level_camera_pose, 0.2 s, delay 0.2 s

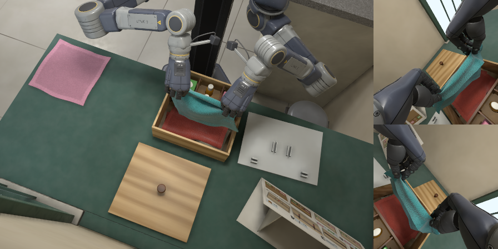R 42 877 450, -1 100 -1, 0 -1 -100, 1, tips 14 35 126, 20 51 126, 4 50 127, -13 47 122, -27 49 109. L 189 876 398, 0 100 -1, 63 1 77, 1, tips 14 -37 126, 20 -52 126, 4 -52 126, -13 -47 122, -27 -49 110. Base. Camera 1130, 6 93 36, 100 -7 0
R510719362499600499500499400001t500500500i500500500m500500500r500500500l500500500 L547719350500600499563501577001t500500500i500500500m500500500r500500500l500500500 B500500500

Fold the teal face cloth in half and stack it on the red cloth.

R509714362499600495500495400000t503524491i500490495m501492496 L546713349499600496563504577000t503476491i500514495m501507496
